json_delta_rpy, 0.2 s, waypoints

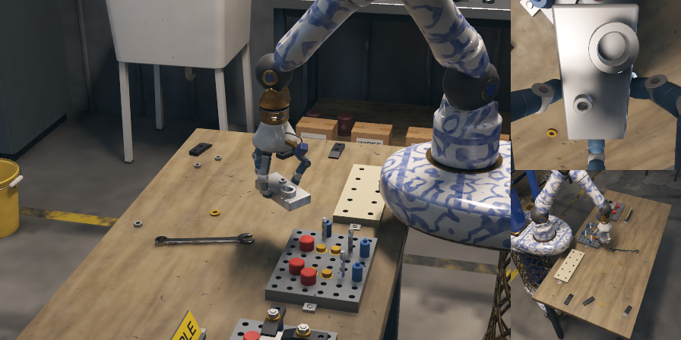R 436 155 130, 1 -1 -100, 93 37 0, 62, tips 0 -39 143, 34 19 143, -33 20 145. Base. Camera 24 1698 944, 25 -86 -44, -96 -27 -2

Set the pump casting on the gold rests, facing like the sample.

{"arm": {"position": {"x": -31.1, "y": 22.9, "z": 0.7}, "rotation": {"roll": 0.0, "pitch": 0.6, "yaw": -13.8}, "grip": 0.33, "thumb": {"thumb_x": 0.0, "thumb_y": 22.8, "thumb_z": -8.6}, "index": {"index_x": -25.5, "index_y": -20.4, "index_z": -12.1}, "middle": {"middle_x": 21.1, "middle_y": -13.9, "middle_z": -8.0}}}
